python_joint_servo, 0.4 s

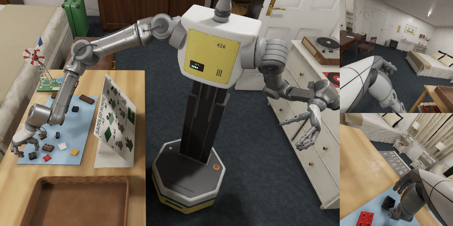R joints 36 64 -67 63 40 -35 77, 657 -656 58, 0 0 -100, 79 -62 0, 48, tips 13 19 134, 26 83 135, 6 83 135, -11 44 72. L joints -37 13 65 137 -87 76 -157, 249 405 359, 50 -63 -59, -81 -59 -6, 104, tips 9 10 133, 25 -112 135, 6 -113 135, -11 -113 131. Torso joints 862. Camera 1012 177 1066, -65 -24 -72, -41 91 7
right.servo_j([0.630, 1.114, -1.176, 1.105, 0.692, -0.612, 1.348])
right.gripper.move(0.048)
right.move_thumb(0.013, 0.019, 0.134)
right.move_index(0.026, 0.083, 0.135)
right.move_middle(0.006, 0.083, 0.135)
right.move_ring(-0.011, 0.044, 0.072)
left.servo_j([-0.647, 0.228, 1.140, 2.396, -1.515, 1.319, -2.739])
left.gripper.move(0.104)
left.move_thumb(0.009, 0.010, 0.133)
left.move_index(0.025, -0.112, 0.135)
left.move_middle(0.006, -0.113, 0.135)
left.move_ring(-0.011, -0.113, 0.131)
torso.move(0.862)

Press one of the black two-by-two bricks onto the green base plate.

right.servo_j([0.627, 1.114, -1.174, 1.104, 0.689, -0.611, 1.351])
right.move_thumb(0.014, 0.019, 0.134)
right.move_index(0.026, 0.082, 0.135)
right.move_ring(-0.010, 0.044, 0.071)
